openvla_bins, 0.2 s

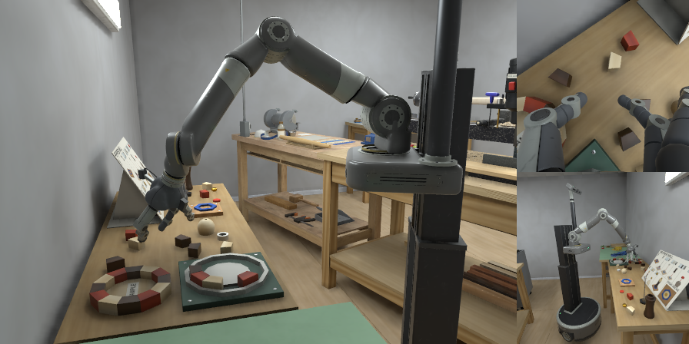R -294 162 1117, -39 79 47, 49 -25 84, 54, tips 0 -40 176, 30 125 157, 0 37 178, -30 124 157. Base. Camera 1366, -2 -97 -22

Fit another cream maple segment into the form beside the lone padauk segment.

101 125 158 127 136 131 91 128 128 128 128 128 128 128 128 128 128 128 128 128 128 128
